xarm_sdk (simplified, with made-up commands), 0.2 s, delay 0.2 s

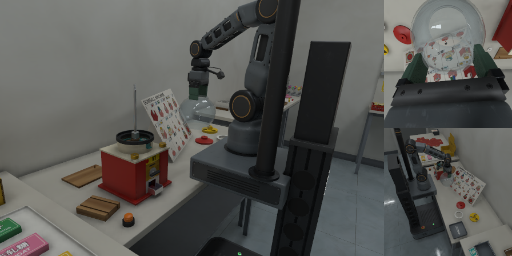R 314 -65 293, -1 1 -100, -15 99 1, 88. Base. Camera -221 855 464, 50 -82 -29, -85 -53 5
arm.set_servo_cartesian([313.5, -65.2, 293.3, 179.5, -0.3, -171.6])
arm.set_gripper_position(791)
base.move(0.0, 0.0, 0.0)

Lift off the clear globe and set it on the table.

arm.set_servo_cartesian([307.3, -121.6, 206.5, 179.8, -0.5, -180.0])
arm.set_gripper_position(731)
